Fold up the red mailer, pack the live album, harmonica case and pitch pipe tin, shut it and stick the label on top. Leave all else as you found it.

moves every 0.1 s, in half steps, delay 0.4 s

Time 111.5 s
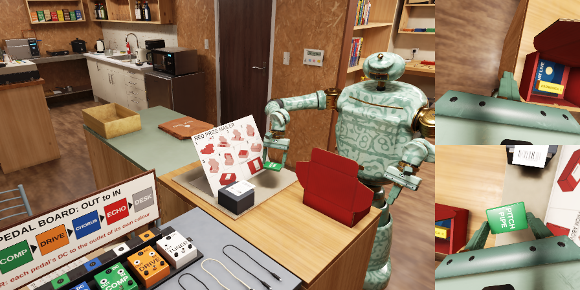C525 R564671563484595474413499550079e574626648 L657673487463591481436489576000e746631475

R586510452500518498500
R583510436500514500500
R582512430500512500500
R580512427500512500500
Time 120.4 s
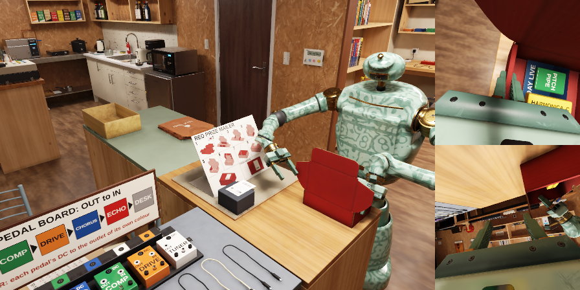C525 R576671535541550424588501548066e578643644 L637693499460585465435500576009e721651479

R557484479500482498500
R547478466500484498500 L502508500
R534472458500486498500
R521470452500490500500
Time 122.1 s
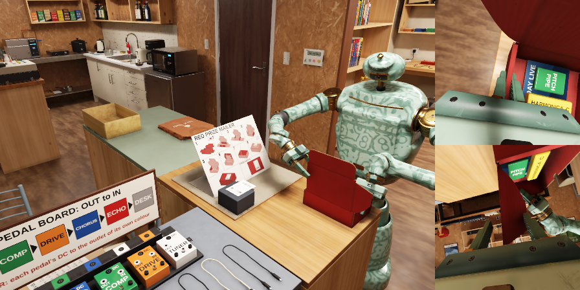C525 R595662524556550434576500565058e579639630 L637693499460585465435500576009e721651479

R504498497503502493490
R504504499502502498495
R504510499502500500495
R504510497502498500495
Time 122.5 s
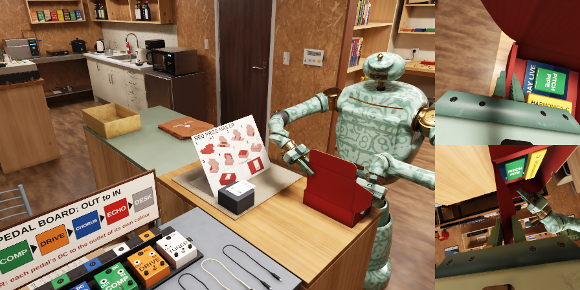C525 R596661523559550436575495565009e579638628 L637693499460585465435500576009e721651479

R502508498500500500500
hold
hold
hold
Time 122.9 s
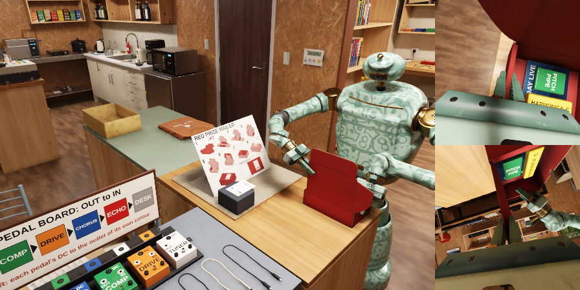C525 R596661523559550436576493565009e579639628 L637693499460585465435500576009e721651479

hold
R502508500 L500508502500500500536
R502512500 L500502500
L502470498
L505430495502498500500
L511422492510494500500
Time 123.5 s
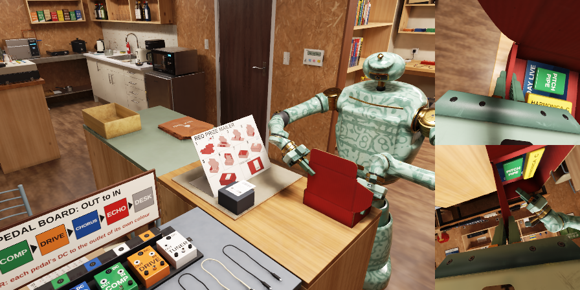C525 R596662523559550437575493565007e579639628 L637693499460585465435500576009e721651479

L516438487518486501500
L525462482533474503500
L533480479545466503500
L537490476551460502500
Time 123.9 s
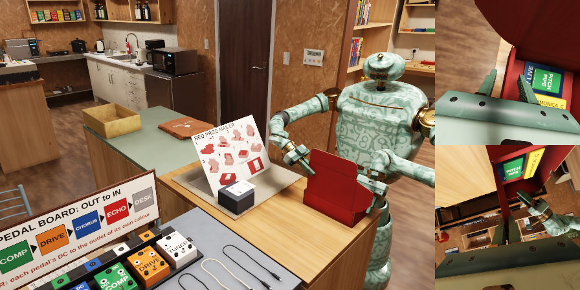C525 R596662523559549437575493565007e579639628 L638685499460585466434499575045e721646477

L537492476553458502500
L537492476553458504500
L535492476553460504500
L528490475553460504500
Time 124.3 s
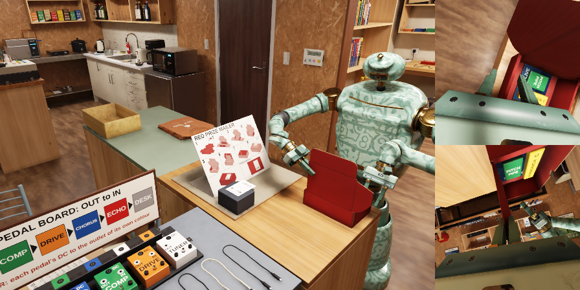C525 R596662523559549437575493565007e579639628 L644677495463591482421480558045e731639474

L518488475553458504500
L504488471553458502500
L489488467553460502500
L480484465551460504500
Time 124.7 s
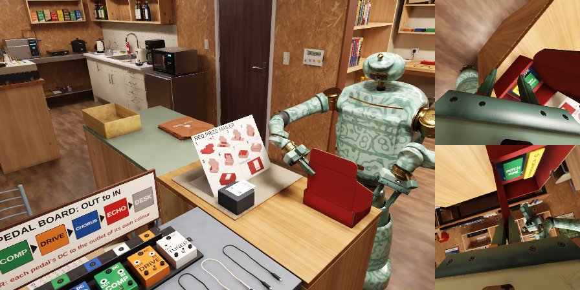C525 R596662523560549436575493565007e579639628 L651676490463593507410462521045e745633475

L476484465551458504500
L474484466553458504500
L472484466553458504500
L472482464551460504500
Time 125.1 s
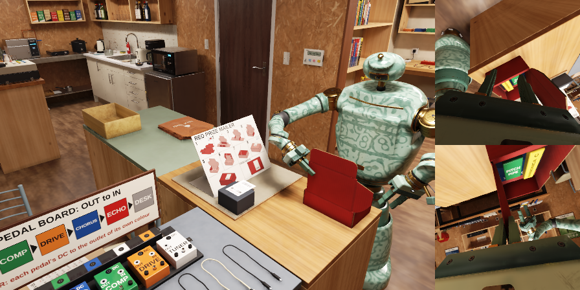C525 R596662523560549436575493565007e579639628 L651673483456584530411461478045e748632476

L472482462551460504500
L467484461547464503500
L460486464539470502500
L445490470527482502500
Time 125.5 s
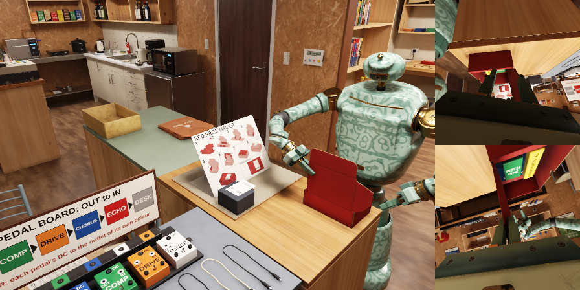C525 R596662523560549436575493565007e579639628 L646669476442568544424475440045e746634476

L434494480514494502500
L433498498
L442500517500504500500
L463500536498508500500
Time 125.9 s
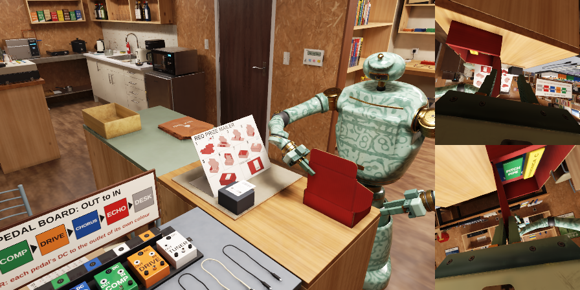C525 R596662523560549436575493565007e579639628 L639666468430552549441497419045e739638475

L483500547498510500500
L506500554498512500500
L521500557500514500500
L524500559500516500500
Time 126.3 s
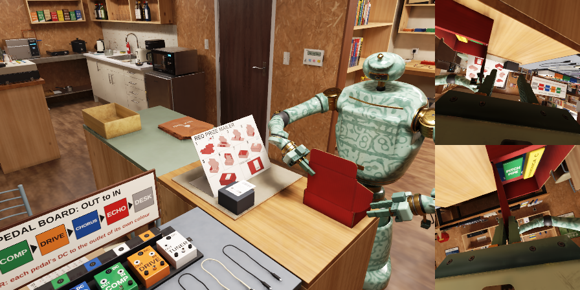C525 R596662523560549436575493565007e579639628 L626666469430550552440501420045e728641475

L512500563500518500500
R500512498 L494502562500518500500
L477502558502516500500
L461502551500512500500
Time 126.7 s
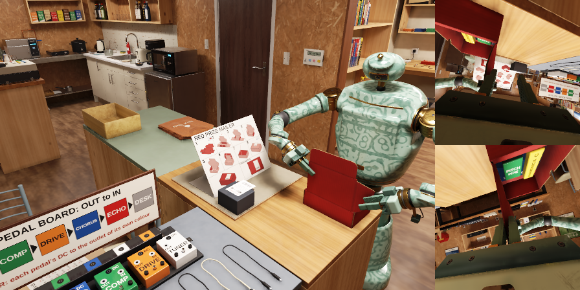C525 R596662523560549436575493566007e579639628 L627665480435550557434500425044e731641475

L452500540500508500500
L465500524
L485500508
hold
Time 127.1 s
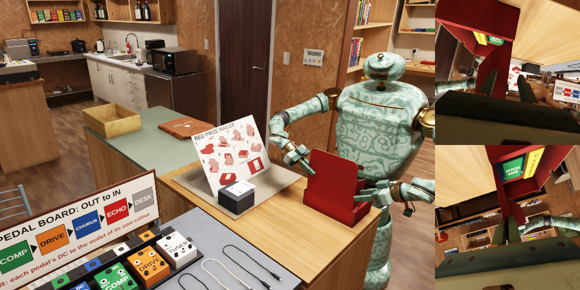C525 R596662523560549437575493566007e579639628 L626666491441550564426500432045e729643475

hold
L496500501500500500460
L496500501500500500460
L496500499500498500472
